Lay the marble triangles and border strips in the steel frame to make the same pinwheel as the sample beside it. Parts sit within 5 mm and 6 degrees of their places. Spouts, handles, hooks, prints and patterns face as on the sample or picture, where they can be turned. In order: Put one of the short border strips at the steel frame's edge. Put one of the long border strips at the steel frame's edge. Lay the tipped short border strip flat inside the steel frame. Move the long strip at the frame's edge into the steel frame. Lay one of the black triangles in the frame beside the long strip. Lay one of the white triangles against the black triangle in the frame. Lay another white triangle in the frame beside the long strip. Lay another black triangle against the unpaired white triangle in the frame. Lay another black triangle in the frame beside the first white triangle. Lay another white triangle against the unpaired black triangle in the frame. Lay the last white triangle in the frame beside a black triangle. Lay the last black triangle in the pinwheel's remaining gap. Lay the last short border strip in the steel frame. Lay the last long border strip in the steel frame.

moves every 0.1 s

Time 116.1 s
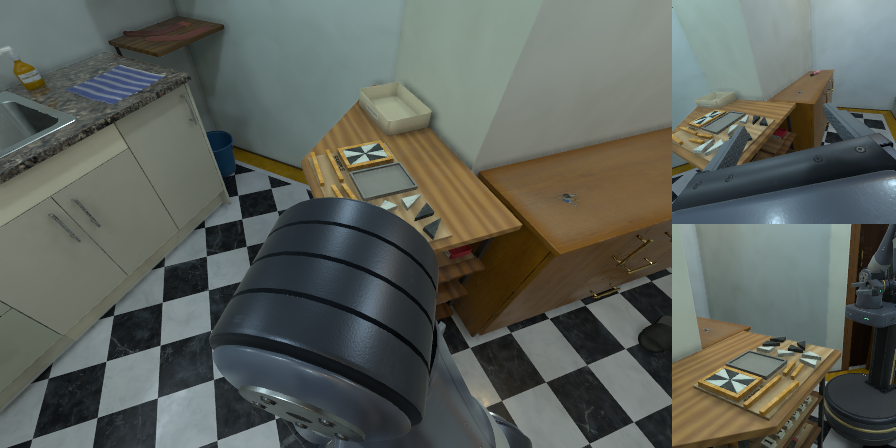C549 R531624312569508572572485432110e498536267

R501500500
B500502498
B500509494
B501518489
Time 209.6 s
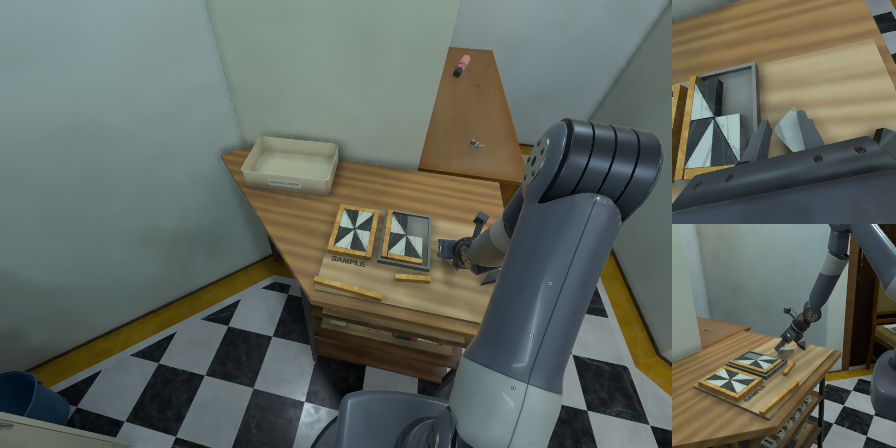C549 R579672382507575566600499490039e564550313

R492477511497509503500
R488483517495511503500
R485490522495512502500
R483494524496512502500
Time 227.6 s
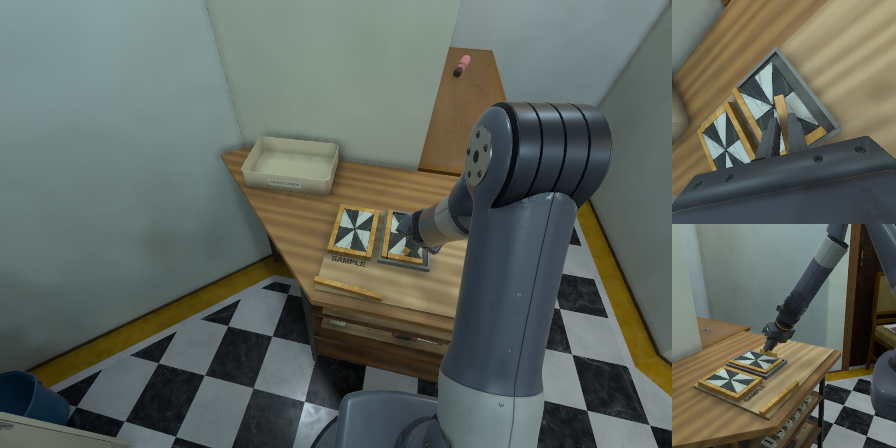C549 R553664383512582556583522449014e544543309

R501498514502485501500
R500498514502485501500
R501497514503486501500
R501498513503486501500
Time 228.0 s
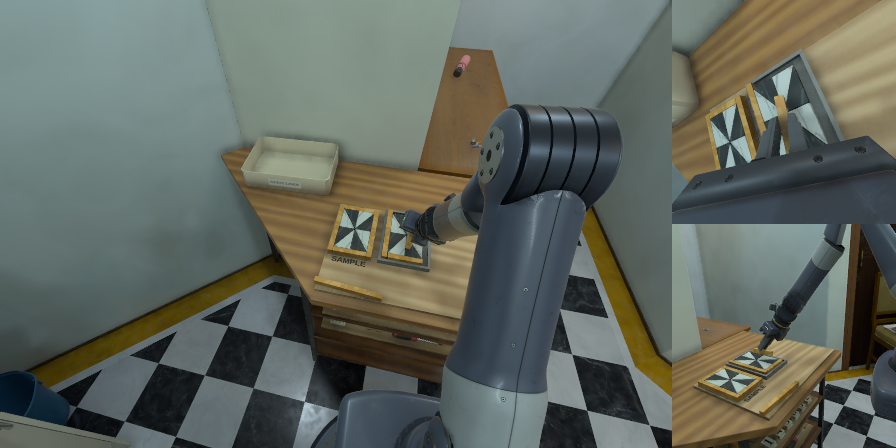C549 R553664390496580559593525472014e549545311

R501498513502485501500
R501499513501485500500
R501499513501485500500
R500499512501485500500
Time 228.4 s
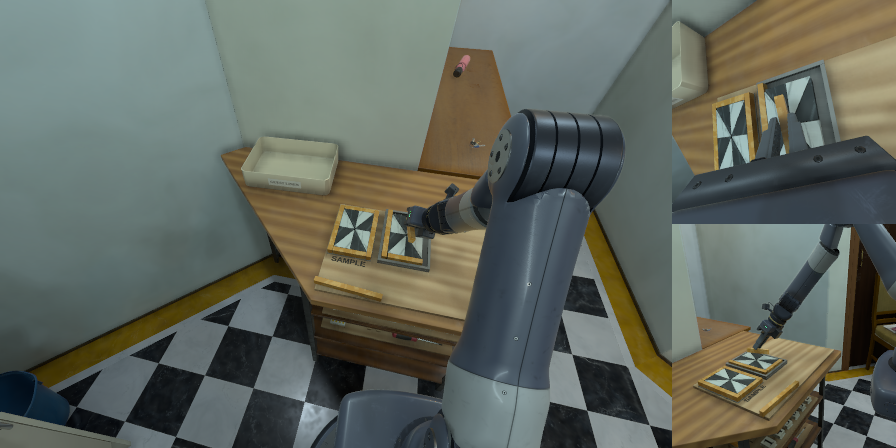C549 R553664395483579558597525494014e553548314

R501499512501484499500
R501499512502484498500
R501499512502484499500
R501500511501484499500
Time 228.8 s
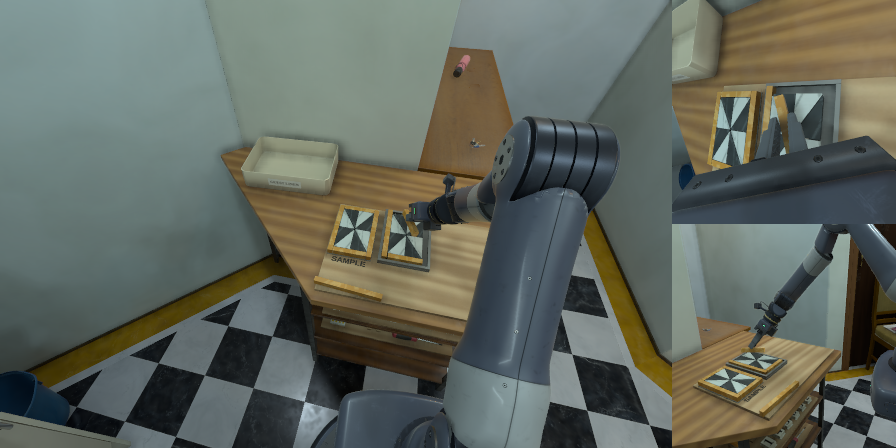C549 R554664401471579554596523518014e557552318

R502500511502484498500
R501500511502484497500
R501501511502484498500
R502501512503483498500
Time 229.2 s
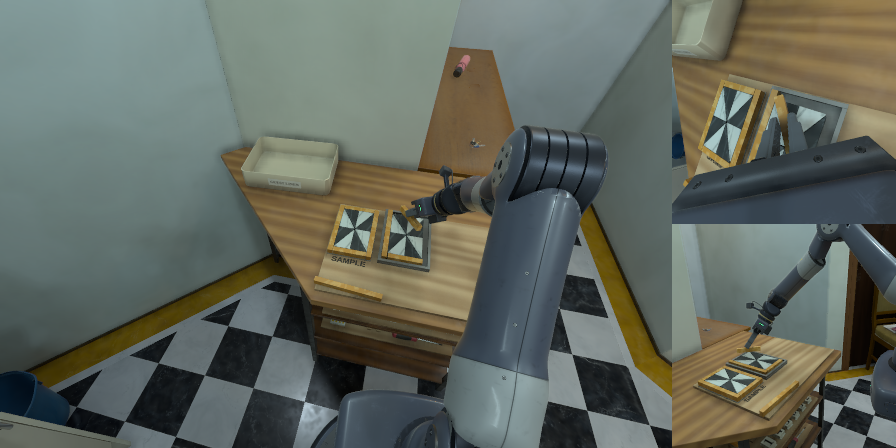C549 R554665406461579547589519541014e560558322

R502501511503483498500
R501500510503483497500
R501500510504483497500
R501501509504483498500
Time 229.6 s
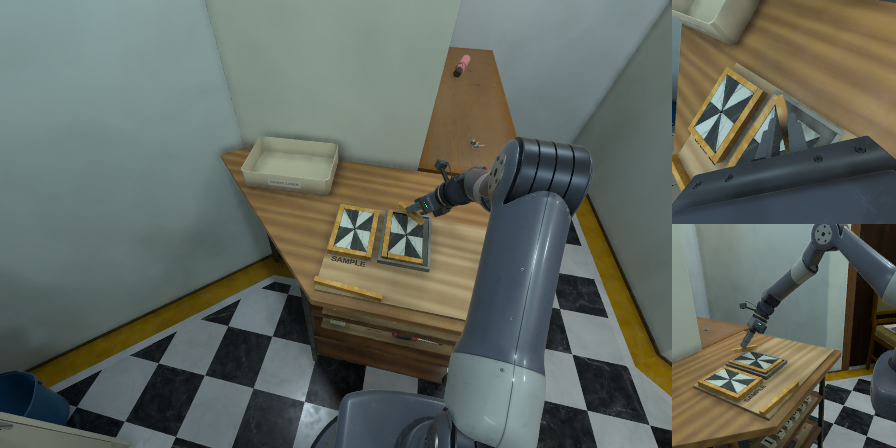C549 R555666410454579540578514561014e563565326

R501501508503483498500
R501501506504482498500
R500501505504482498500
R500502504504483499500
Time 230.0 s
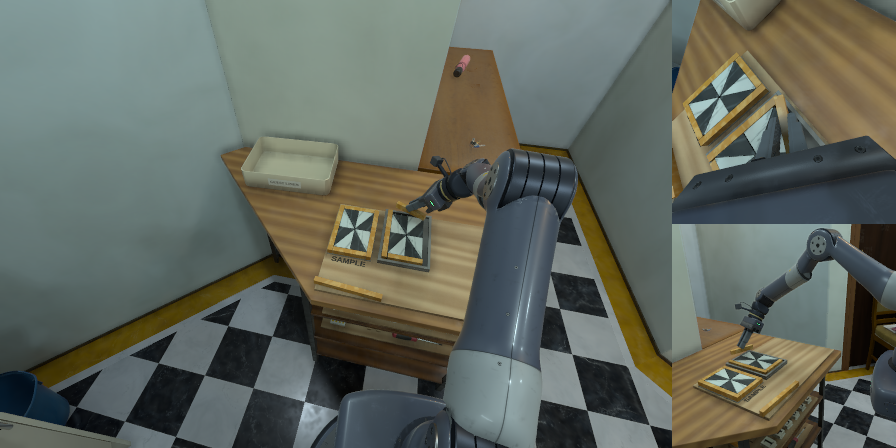C549 R555667414446579530557507582014e565572330

R500502503504484499500
R501501501503490499500
hold
hold
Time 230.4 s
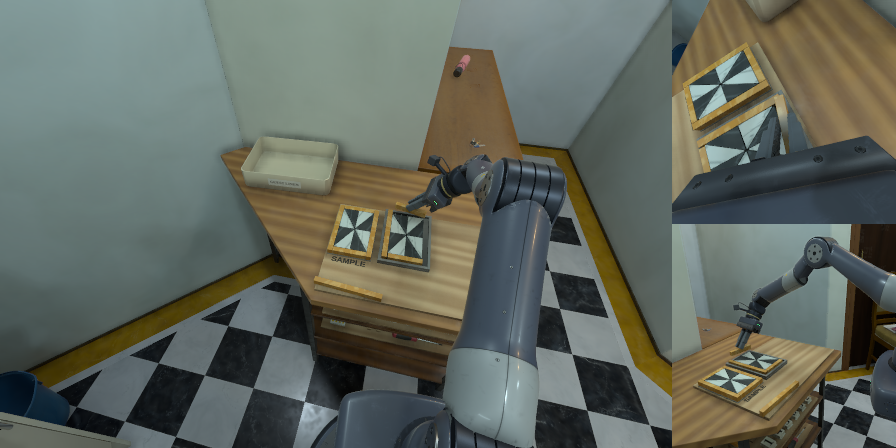C549 R555668415443579524543503590014e566577332

R500499500501492500500
R500501501503485499500
R500502500504484499500
R499501499503487500500
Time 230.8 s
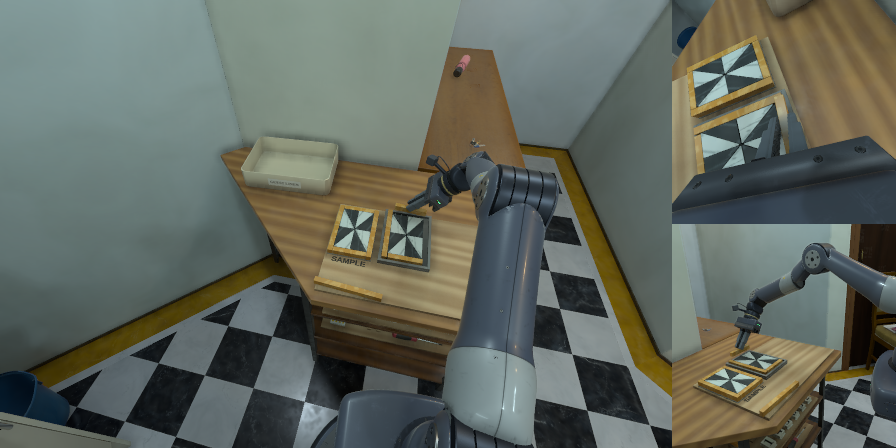C549 R555668415441579517527500596014e567582334

R500500499502493500500
R500500499501498500500
hold
hold
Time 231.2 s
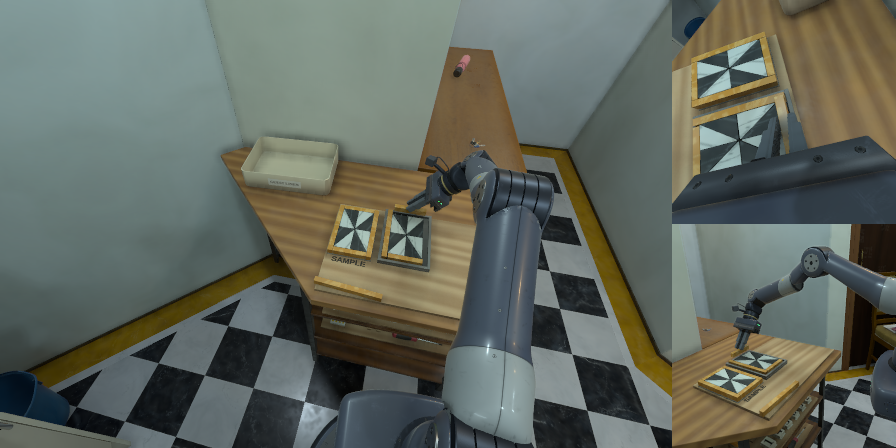C549 R555669415440578514521498598014e567584335

R500504499
R499508499500499500500
R499508500
R500505500
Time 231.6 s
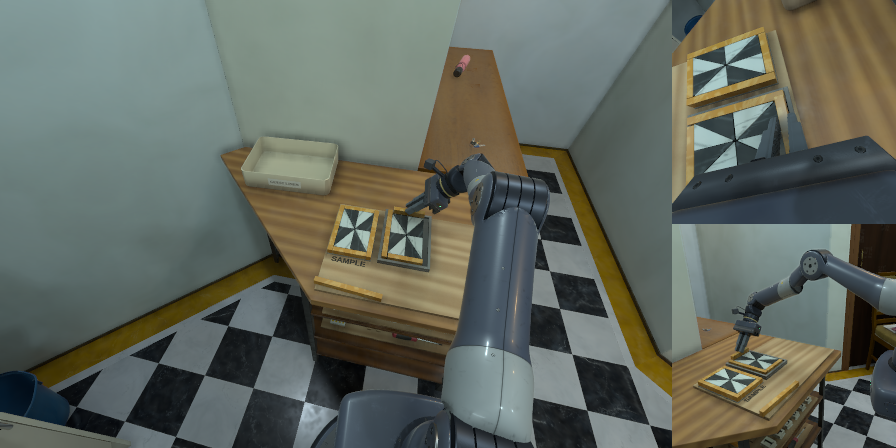C549 R555672415439578514520499598014e567586336

R500503499
R499503498
R499503498
R500504499
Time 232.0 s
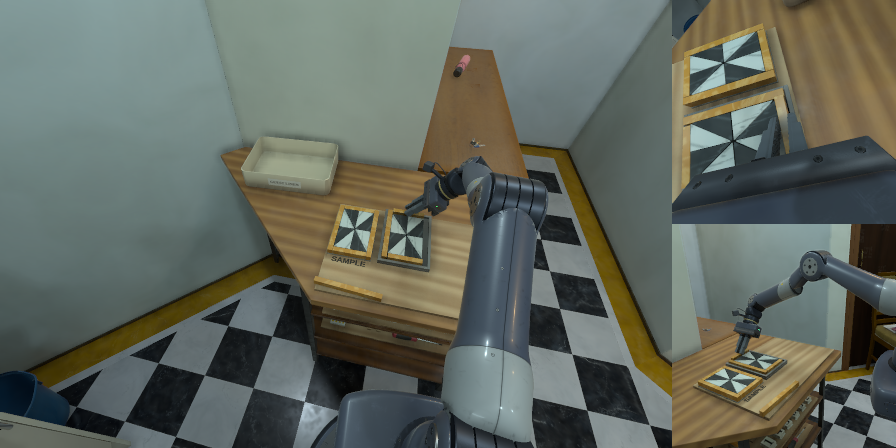C549 R555674415439578514520499598014e567587336

R500503499
R500501499500500500510
R500499499500500500505
hold
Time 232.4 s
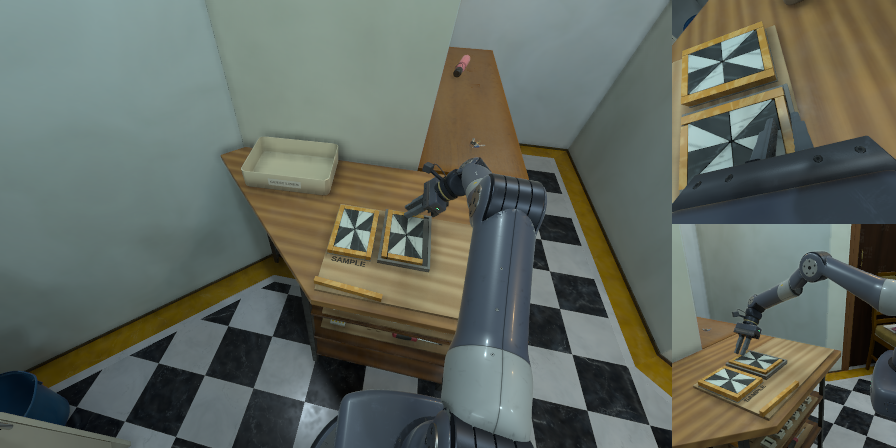C549 R555675415439578514520499598024e567588337

hold
hold
hold
hold
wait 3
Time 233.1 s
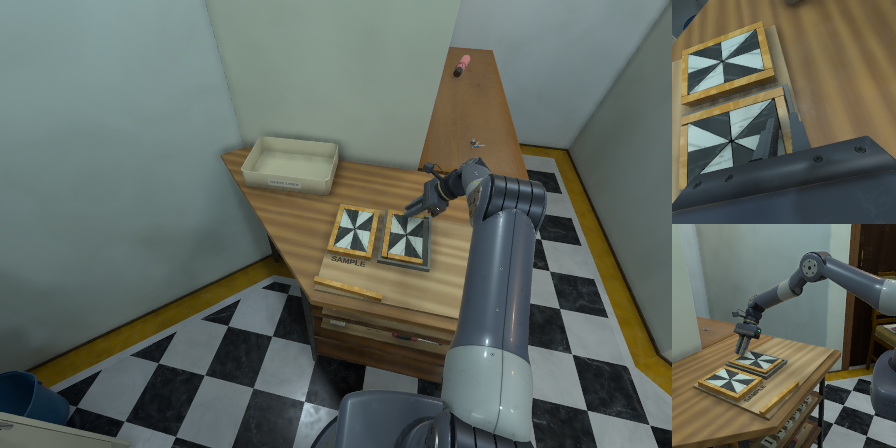C549 R555675415439578514520499598019e567588337

R500493499
R500486499500501500507
R497486495500502500500
R492489490500503500500
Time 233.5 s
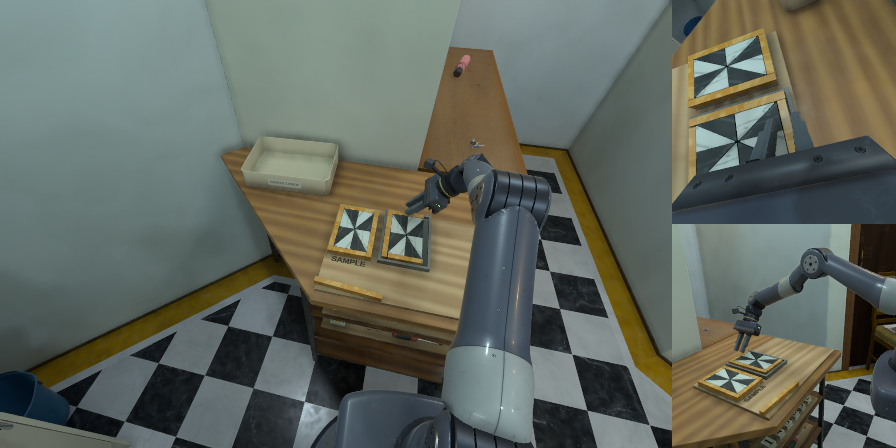C549 R554671414440578514522499598026e567584335

R485491483499504500500
R478492474498505501500
R470493466497504501500
R465493459497503500500
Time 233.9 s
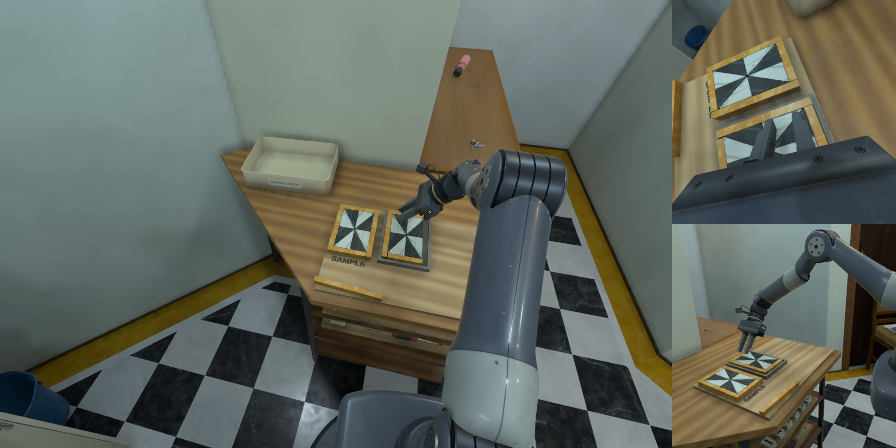C549 R545667404440578516528501596026e562570330

R463495457497503499500
R462496456497502499500
R463498457497501499500
R464499457497500499500
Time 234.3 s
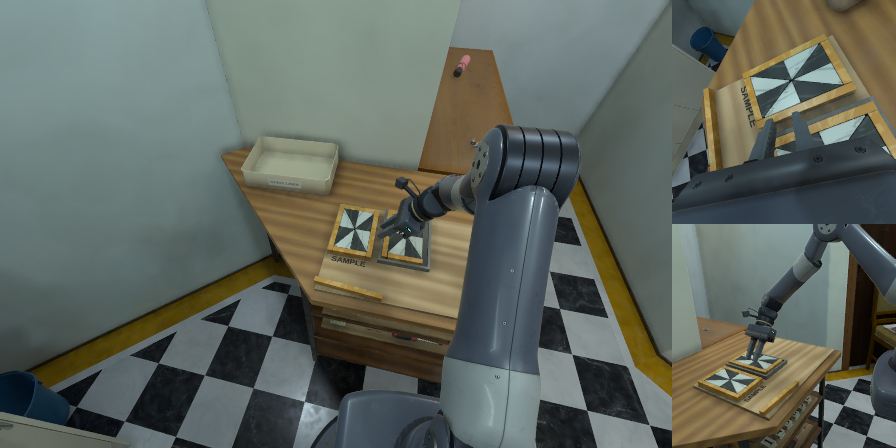C549 R528666386442580515531505595026e553556322

R463501456498500498500
R463502456499499497500
R464503457500497497500
R465505458500497497500
